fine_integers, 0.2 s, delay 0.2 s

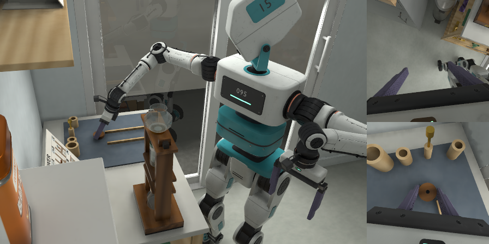R 420 -638 33, 29 -33 -90, -75 -66 0, 57. L 329 369 267, 0 0 -100, 0 -100 0, 128. Base. Camera 1129 647 1042, -60 -58 -54, -72 69 5
42020,-63800,3338,26374,-11823,6098,5657,32914,36932,26692,31415,-3,-5,12800,0,0,0

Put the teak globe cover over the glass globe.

42014,-63800,4430,26374,-11826,6099,4631,32916,36927,26694,31415,-3,-4,12800,0,0,2
